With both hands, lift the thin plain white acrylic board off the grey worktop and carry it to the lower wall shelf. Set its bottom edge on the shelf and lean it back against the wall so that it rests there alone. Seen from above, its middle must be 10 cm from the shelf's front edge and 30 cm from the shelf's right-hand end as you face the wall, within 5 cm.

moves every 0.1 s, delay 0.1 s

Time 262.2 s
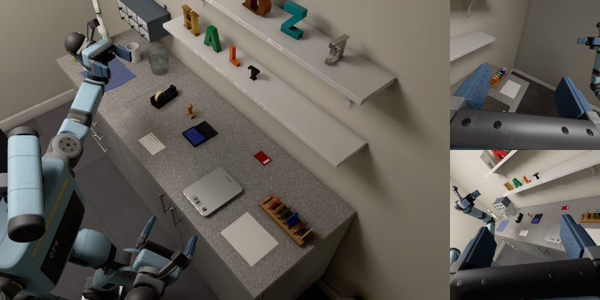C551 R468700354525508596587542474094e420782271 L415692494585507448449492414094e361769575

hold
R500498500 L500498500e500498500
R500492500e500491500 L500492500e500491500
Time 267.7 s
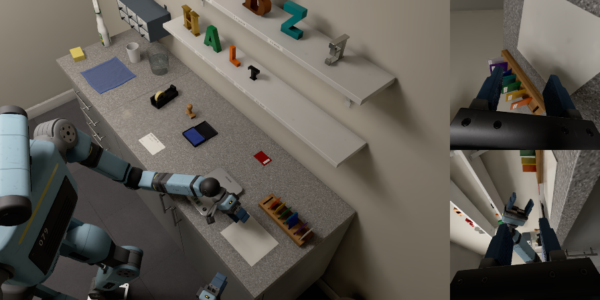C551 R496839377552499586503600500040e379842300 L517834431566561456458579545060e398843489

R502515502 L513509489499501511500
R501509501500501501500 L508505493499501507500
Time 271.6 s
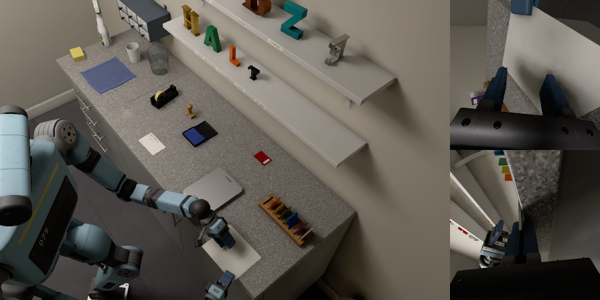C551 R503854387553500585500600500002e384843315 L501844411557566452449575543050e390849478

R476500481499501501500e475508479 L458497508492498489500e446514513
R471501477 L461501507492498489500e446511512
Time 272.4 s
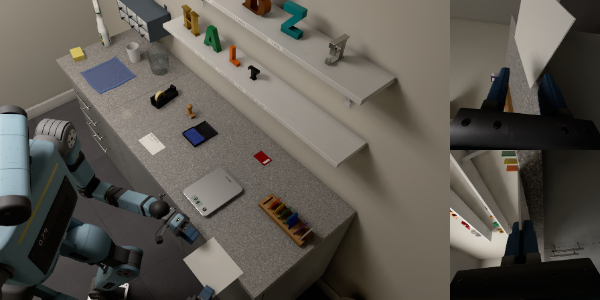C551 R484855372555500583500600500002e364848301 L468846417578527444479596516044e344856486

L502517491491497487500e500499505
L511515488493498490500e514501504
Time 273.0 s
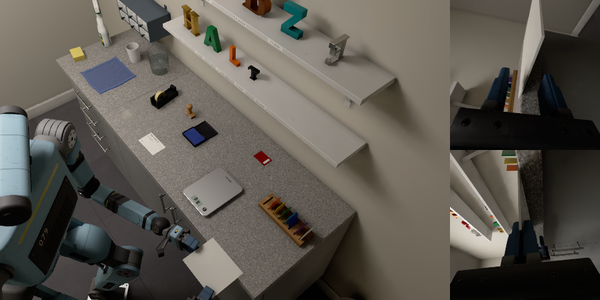C551 R484855372555500583500600500002e364848301 L470854411584500445500600500044e346856487

L509500494
L505500496
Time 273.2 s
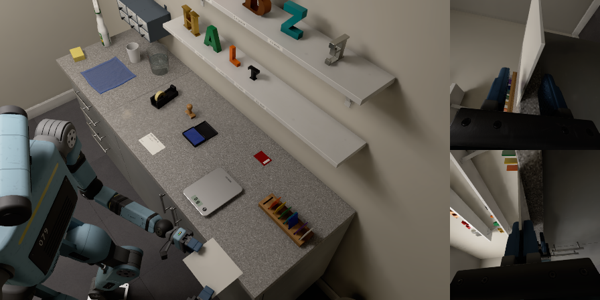C551 R484855372555500583500600500002e364848301 L474855409584500445500600500044e349856485

L502500498
hold
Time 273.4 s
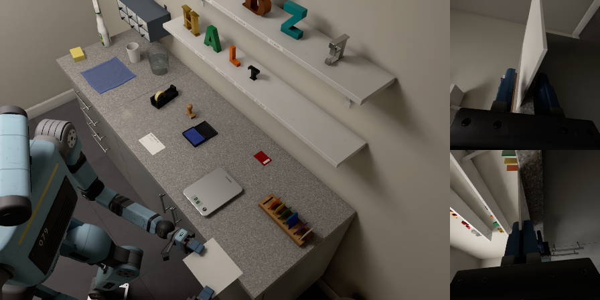C551 R484855372555500583500600500002e364848301 L476855408584500445500600500024e350856484

L500500500500500500476
hold
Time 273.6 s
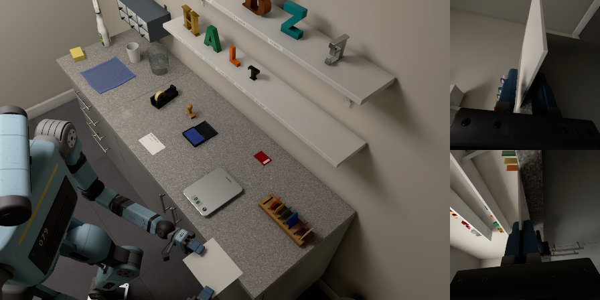C551 R484855372555500583500600500002e364848301 L476855408584500445500600500024e351856484

hold
hold
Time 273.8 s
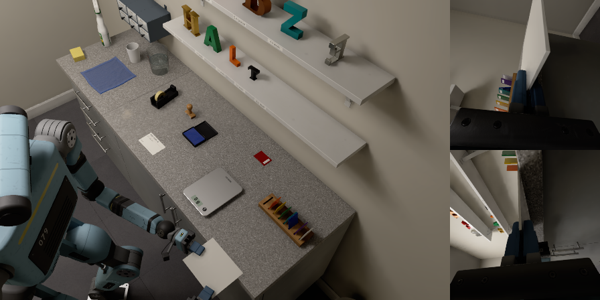C551 R484855372555500583500600500002e364848301 L476854408584500445500600500003e351856483

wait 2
R500494501 L500495501
R500487504 L501488504
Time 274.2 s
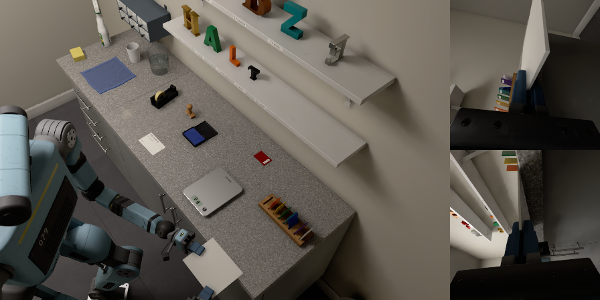C551 R484855372555500583500600500002e364848301 L476854408584500445500600500002e351856484

R501478509 L502479509
R503471517500500500500 L503472517
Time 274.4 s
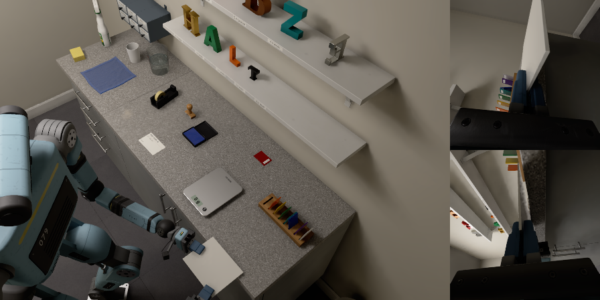C551 R484852373556500583500600500002e365848299 L476852408584500445500600500002e350857483

R504467526 L505468526500500500500
R506466534500501500500 L507467534500501500500
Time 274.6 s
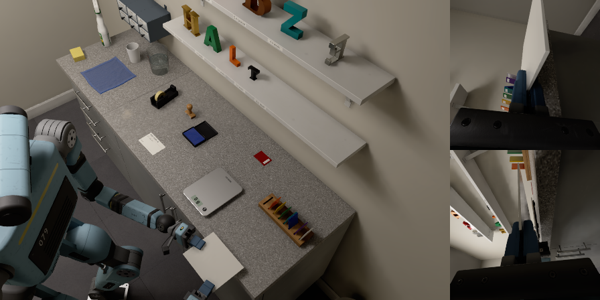C551 R485846376556500583500600500002e367846298 L477846412584500445500600500002e350856484

R507466539500501501500e528488502 L508468539500501501500
R507468540500501501500e532485503 L509469540500501501500
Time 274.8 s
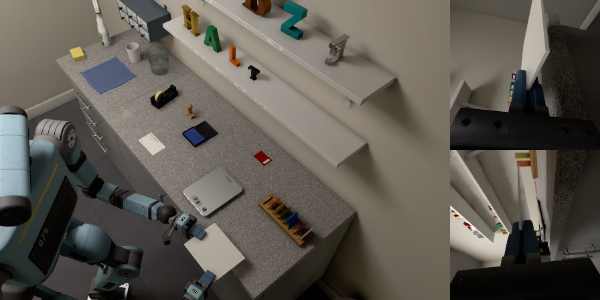C551 R486839384557500582500600500002e372844297 L478838419583500444500600500003e351856489

R508468540500501500500e536482503 L510469541500501501500
R509469541500501501500e535483510 L511470541500501501500
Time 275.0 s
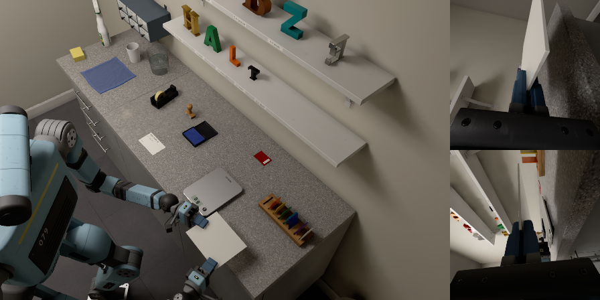C551 R488832392558501582499600499003e379841297 L480832428582500443499600499003e354854496

R509469541499501501500e526491525 L512471541500502501500
R509468540 L512470541500502500500
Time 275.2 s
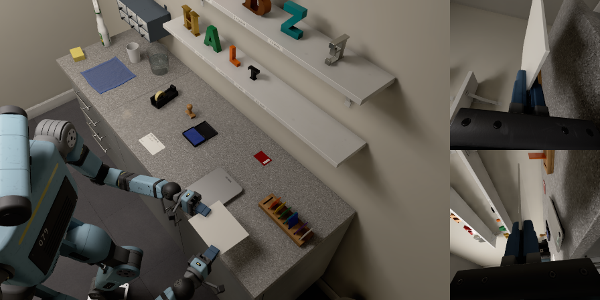C551 R490825401559502581498600499003e388837299 L483825437582501443498600499003e357852504

R509469540500501501500 L513469541500502501500
R510468539500501501500 L514469540500502501500
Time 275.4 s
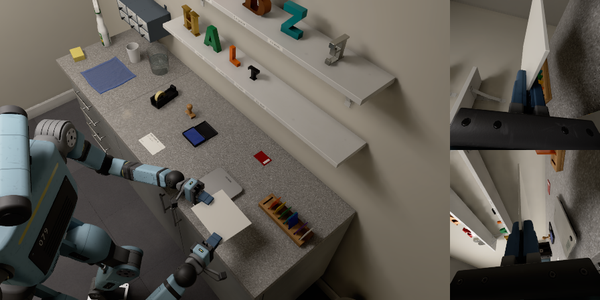C551 R492818410560503580498600498002e391837308 L485818446581501441498600498003e361847515

R510468539500501501500 L515468539
R511467538500501501500 L515468538500501501500
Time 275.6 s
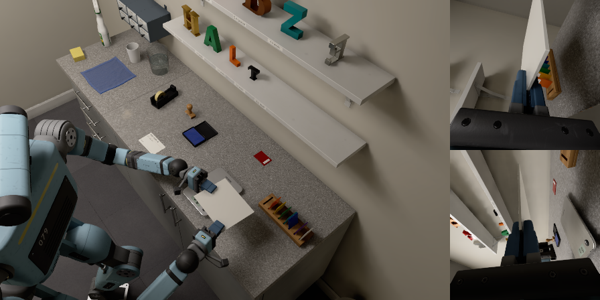C551 R495811419561503579497600498002e393838320 L488811455580501439497600498003e366841525

R511466537500502501500e515488545 L516467538500501501500
R512466536 L516467537500501501500
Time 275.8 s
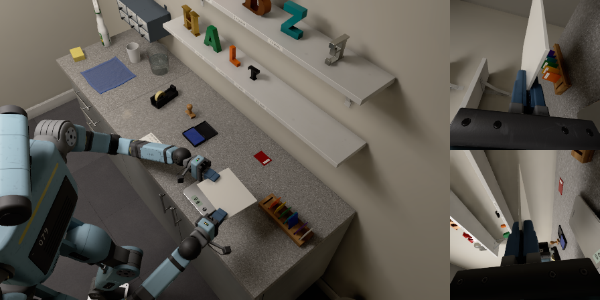C551 R497804427562504578496600498002e396836332 L491804463578501438496600498003e369833534

R513466535500501501500 L517467536500501501500e514478519
R513464534500502501500 L518466535
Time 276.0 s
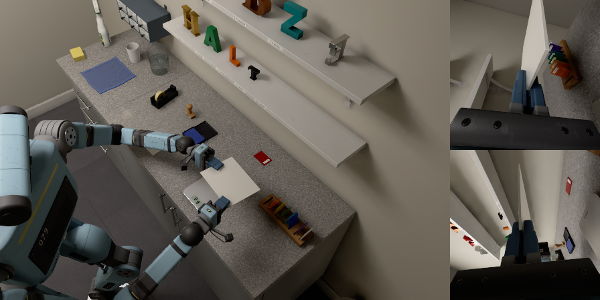C551 R499798433563505577496600497002e400833341 L494799469577501437496600497003e373826542

R513463533500502501500e524470526 L518465534500500501500
R514463533500502501500e533462512 L519464533500500501500
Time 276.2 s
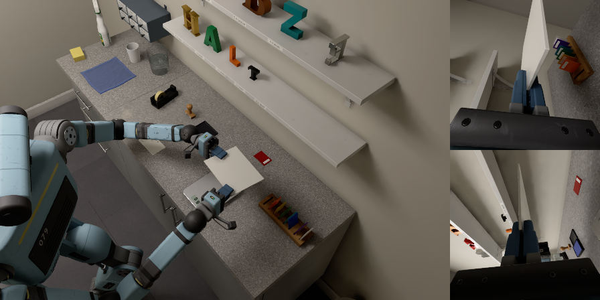C551 R503788443565506576495600497002e403828350 L499789479576502435495600497003e376822545

R516463531e536456508 L521464531500500501500
R516462530499501501500e534452507 L522464530500500501500
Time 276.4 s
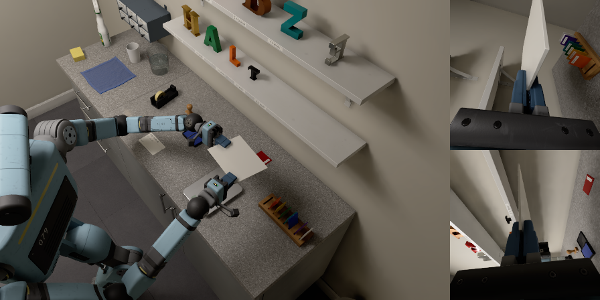C551 R507780450566506575494600497003e410820353 L502781486575502434494600497003e380818547

R516461530499502501500e533446507 L522463530499500501500
R517462529e531442507 L522464529500500501500
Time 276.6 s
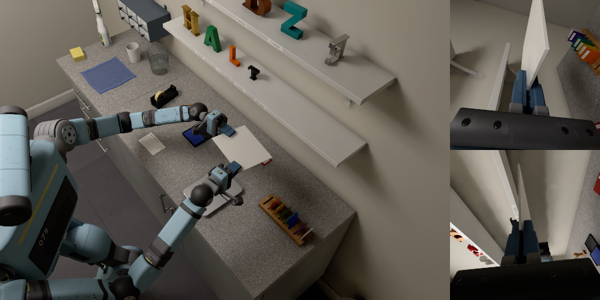C551 R510774455567506574494600497002e417809355 L506775491574502433494600497003e385814548

R517467525500501501500e525443509 L522468525500500501500
R516472522499501501500e518447510 L522473522
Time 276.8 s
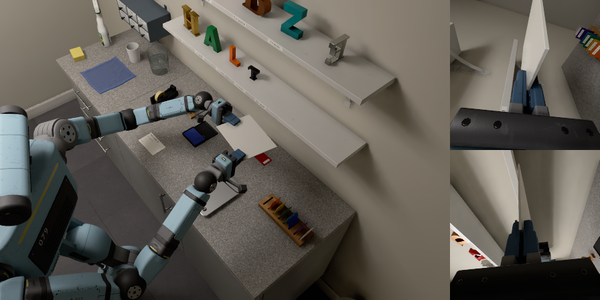C551 R515763463568507573493600496002e424797357 L512764500572502431493600496003e391810548

R516479520e512452512 L520480520500499500500
R515487519500500500500e507458514 L518488519500499500500
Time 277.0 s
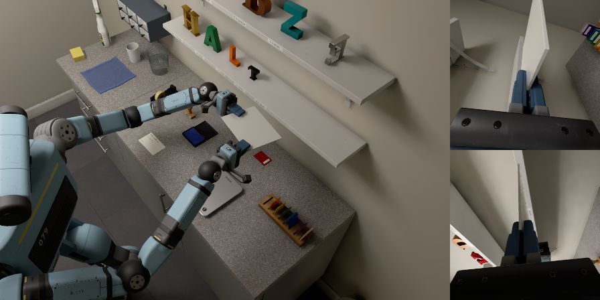C551 R518757468569508572492600496002e428785360 L516758504571503430492600496003e396806548

R511498515e504469511 L515500515
R508507511e504474506 L511508511
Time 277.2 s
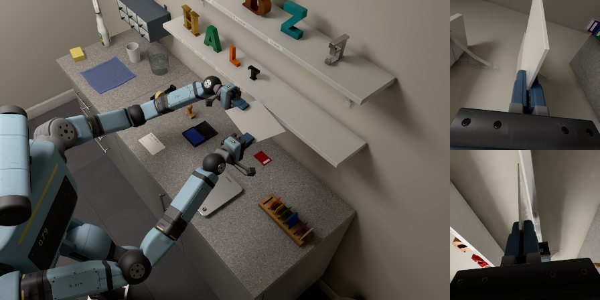C551 R522754472569508572492600496003e430776363 L520755509571503430492600496003e400804547

R505509506e504480501 L508510506
R502506503e503487500 L504507503
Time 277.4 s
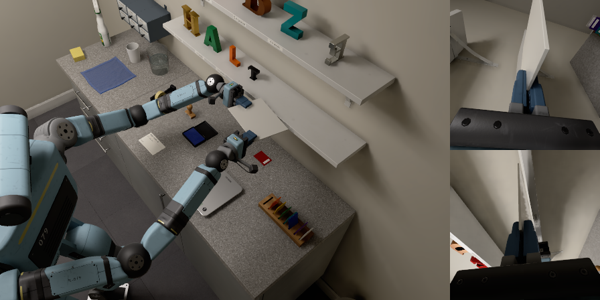C551 R524755475569508572492600496002e430770365 L522756511571502429492600496003e402804546

R500503501e501495500 L502504501
hold
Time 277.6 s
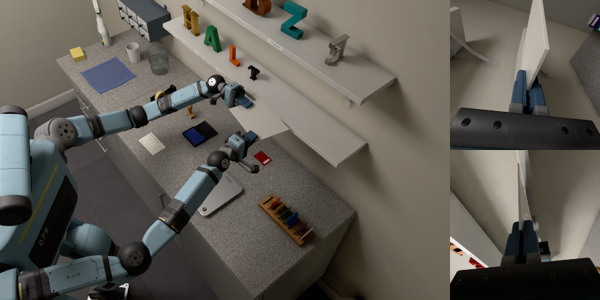C551 R525757476569508572492600496002e431767365 L523758512571502429492600496003e402804546

L502503500500498501500
hold
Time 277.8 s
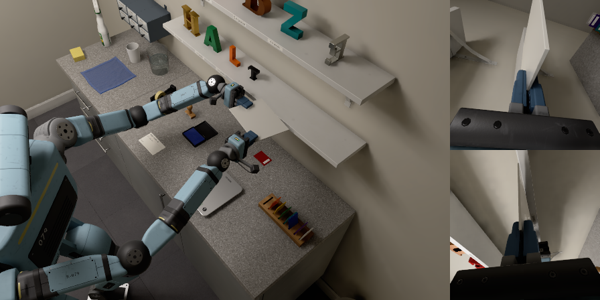C551 R525757476569508572492600496002e431766365 L523758512571502430493600496003e402804545

hold
R500500500
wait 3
R500500500500500500522
hold
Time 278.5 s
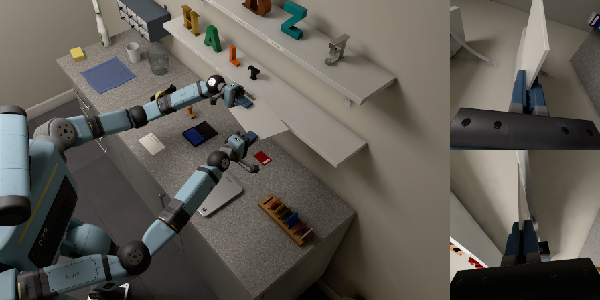C551 R525757476569508572492600496002e431766365 L523758512571502430493600496003e402804546

hold
hold
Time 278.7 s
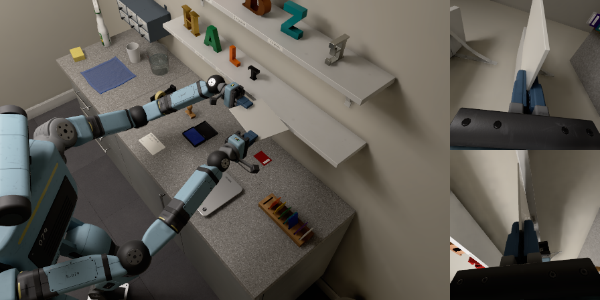C551 R524757476569508572493600496015e431766365 L523758512572502430493600496003e402805545

R501501499500500500525
R496500495 L502501500499499503500
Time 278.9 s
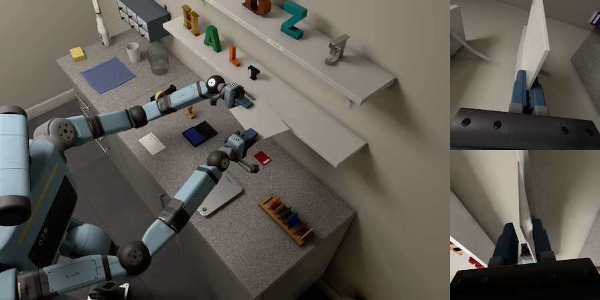C551 R524757476569508572493600496035e431766365 L523758512572502431493600496003e401805546

R490499489500501501515 L503499500497499506500
R483498481499501501500 L506496500494497510500
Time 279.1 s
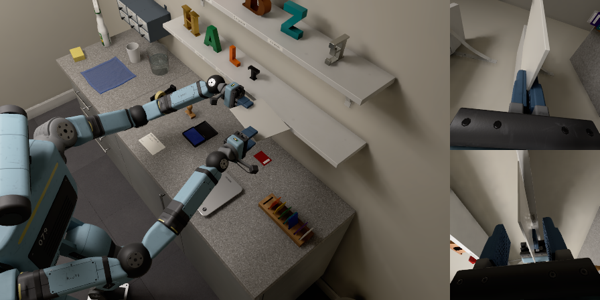C551 R523756475569508572492600496059e431767364 L523758512572503431491599495003e402804546

R477498476498500502500e507518464 L509494501492496513500
R475502475494500506500 L511493502491496515500
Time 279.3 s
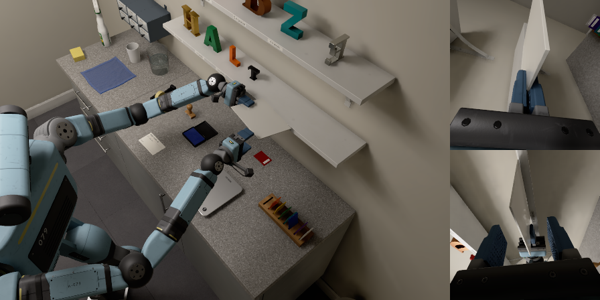C551 R518756470570510571491599495060e432773358 L524756512574506433483598490003e402802547

R476507478490500510500 L512492503490496515500
R477509481488499511500 L513492504490495516500
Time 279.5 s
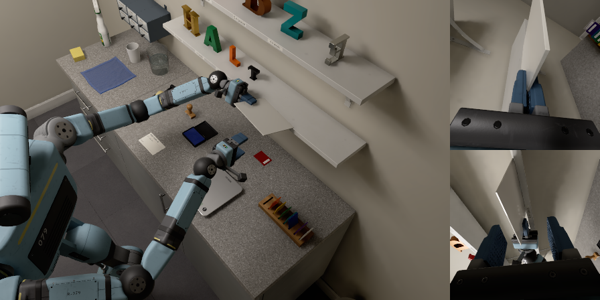C551 R513756464569517570486598490060e434775349 L527754513575510434473595483003e404798548

R478511482487499512500 L513492504491495516500
R480511483489500510500e504491480 L513493504491496516500
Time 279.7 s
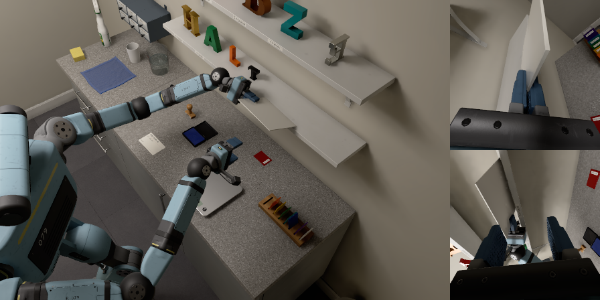C551 R507758460567529569478596481060e435773343 L529751514576514436463589475003e406794549

R483511485493500507500e503495482 L514493505491496516500
R488509490496500504500 L514493506491495515500
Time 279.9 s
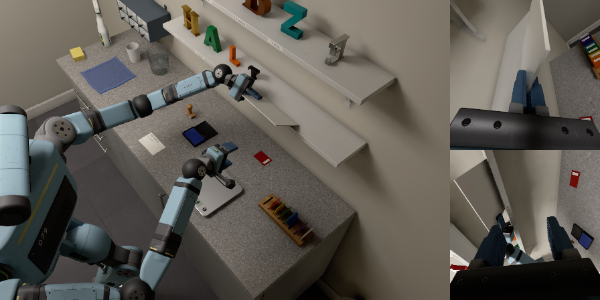C551 R503760457565538566471592474060e436772339 L532749514576518437454582467003e409791548

R493506494498500502500 L515494506490495515500
R496503498 L515495507490495515500
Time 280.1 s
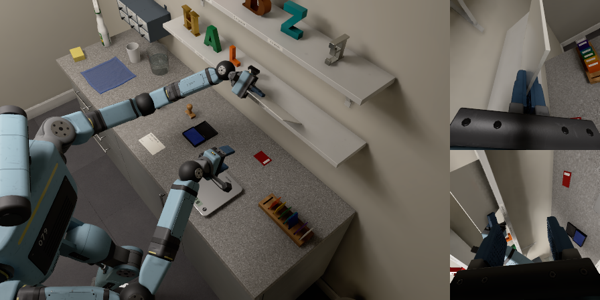C551 R500762455564541565469591472060e436771336 L535748516576521438447574459003e412787548

L515495508490495515500
L515496508490495515500
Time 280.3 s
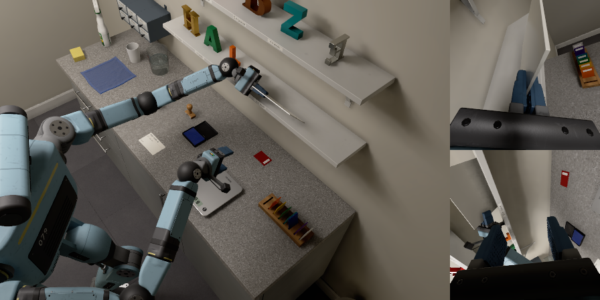C551 R499763454564542565469591472060e436772335 L538746517575524439441564452003e415784546

L515497508489495515500
L515498508489495515500
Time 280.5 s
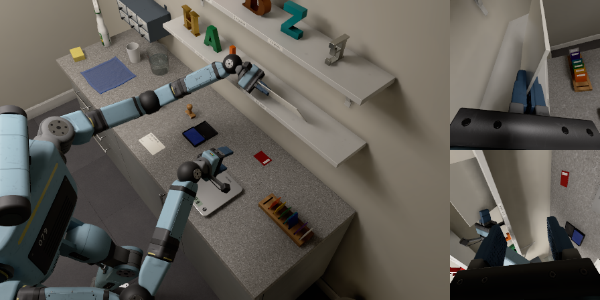C551 R500763454564542565469591472060e436772335 L541744519575526439436553444003e419781544

L515499509489496515500
L516500510489496514500
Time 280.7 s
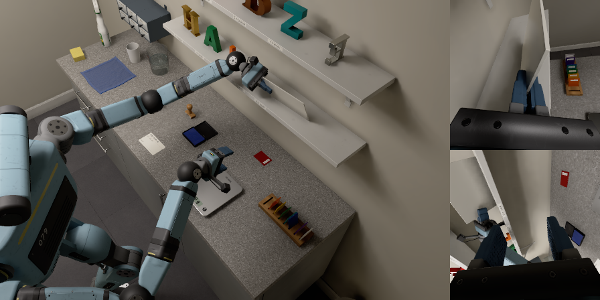C551 R500763454564542565469591472060e436772335 L544744520574527439434544439003e422779543

R501501500 L516500510489495514500
L516501510489495514500
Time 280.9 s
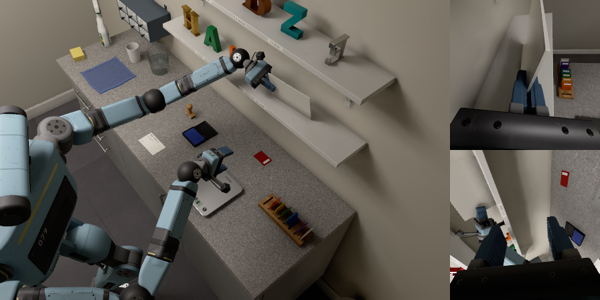C551 R500762454564542565469591472060e436772335 L548743523573529438431528433003e425775540

L515502511489496514500
L515502511489496514500
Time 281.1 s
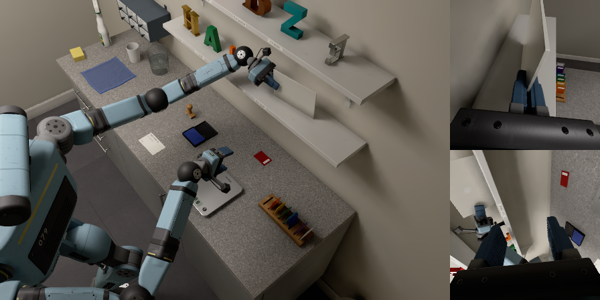C551 R500763454564542565469591472060e436772335 L551742525572530437432515429003e428772538

L515503512489495513500
L513503510490496512500
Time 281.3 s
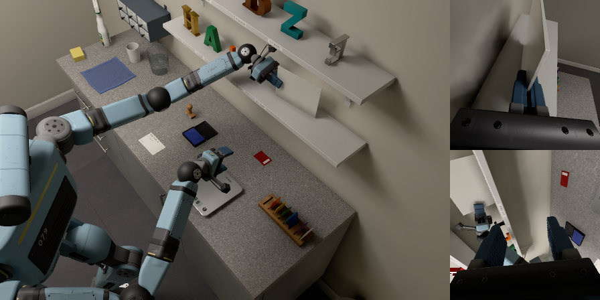C551 R500763454564542565469591472060e436772335 L554742527571530436433501426003e431768535

L511503509491497510500
L509504507494497508500
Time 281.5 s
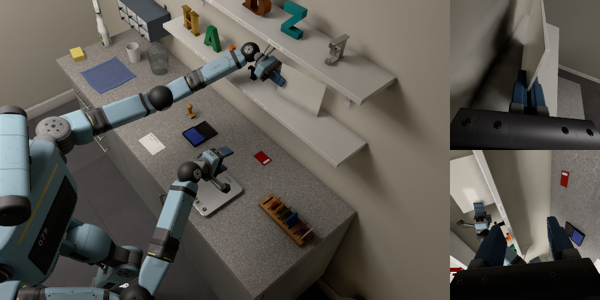C551 R500763454564542565469591472060e436772335 L556742529570530435435489425003e434764532

L506503505496498505511
L503503503499499503500
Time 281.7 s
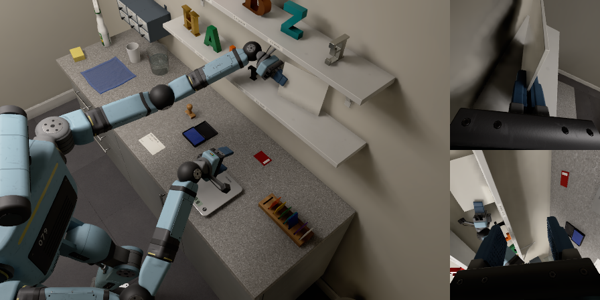C551 R500763454564542565469591472060e436772335 L558742531570530435437482425003e436760530

hold
hold
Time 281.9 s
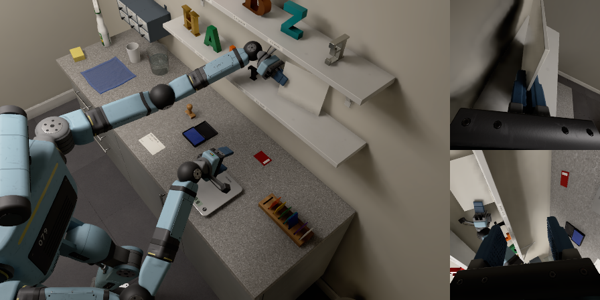C551 R500763454564542565469591472060e436772335 L558743531569530434437480425013e437759529

L501499500501499500500
L501498501501495499500
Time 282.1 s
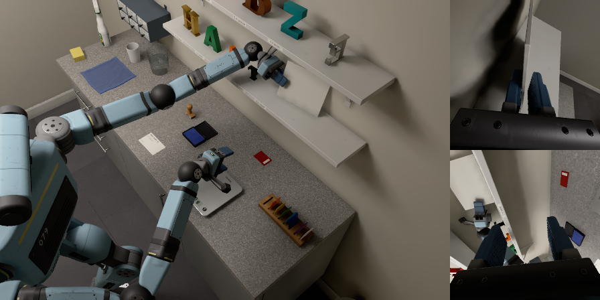C551 R500763454563542565469591472060e436772335 L559743531569531435437481424014e437759529

L502499504502490497505
L504500507502486495500
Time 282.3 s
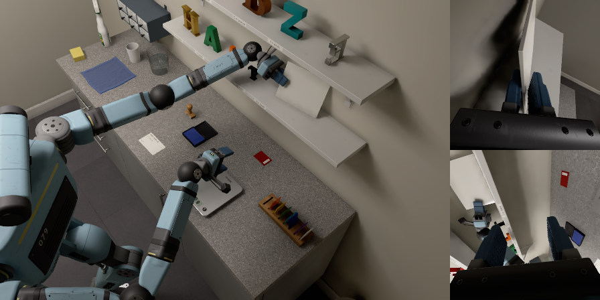C551 R500763454564542565469591472060e436772335 L559743532573531439441482421019e436760530

L504500508502483494504
L504500507503482494500
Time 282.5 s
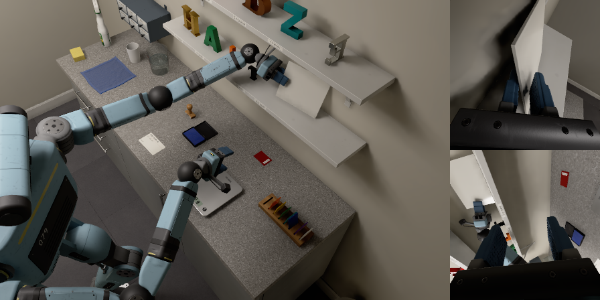C551 R500763454564542565469591472060e436772335 L560742533579529445448485416019e433765533

L504499507503483494503
L504499508503483494500
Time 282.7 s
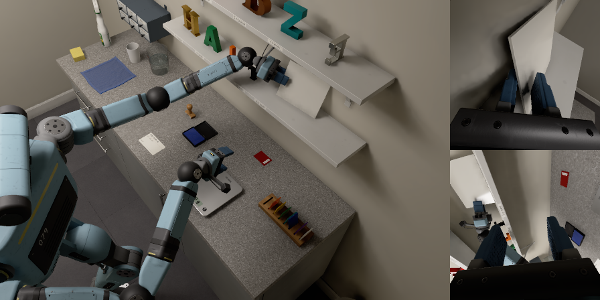C551 R500763454564542565469591472060e436772335 L561742535588526460462489408026e430769536

L503499508503482494504e491510508
L503500508503482494500
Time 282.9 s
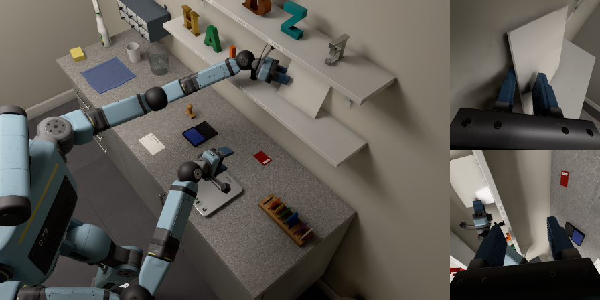C551 R500763454563542565469591472060e436772335 L561742536592523469470492405027e427771539

L503499507502482494500
L503499506502482494497
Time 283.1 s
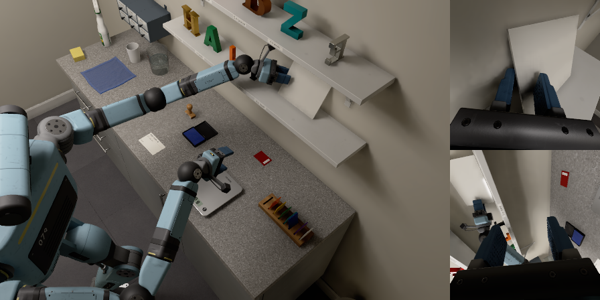C551 R500763454564542565469591472060e436772335 L562742538597518486487495401031e426773540

L503500505503482494500
L503501505503483495500
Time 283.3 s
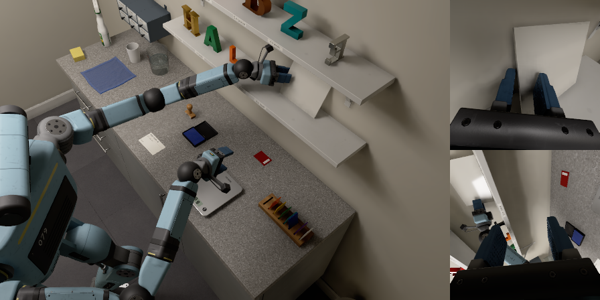C551 R500763454564542565469591472060e436772335 L562741539599514500500497400028e425774541

L503501505502483495500
L504498502502486496500e503496498
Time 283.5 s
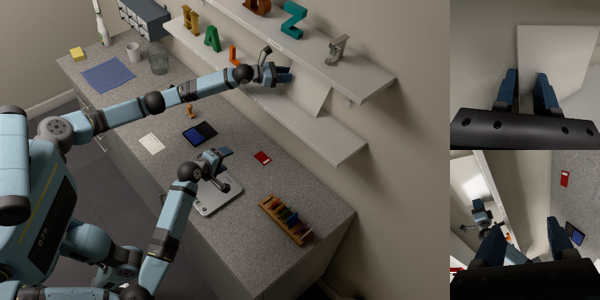C551 R500763454564542565469591472060e436772335 L563741540599510512512499401028e425777539

L503499501502491497500e495471516
L498498502501495498500e487461524
